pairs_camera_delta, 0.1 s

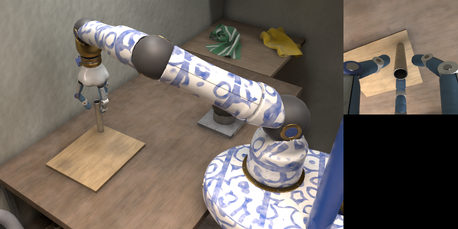R -235 -32 1204, 0 80 60, 99 -8 11, 42, tips 0 -28 147, 25 15 147, -25 14 146. Base. Camera 817, 1 -80 -60

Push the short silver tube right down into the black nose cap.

position x=+0 y=+0 z=+0 rotation rx=+0.1 ry=+0.0 rz=-0.1 grip=-2 thumb thumb_x=+0 thumb_y=+2 thumb_z=+0 index index_x=-2 index_y=-1 index_z=+0 middle middle_x=+2 middle_y=-1 middle_z=+0 | base forward=+0 left=+0 turn_left=+0.0
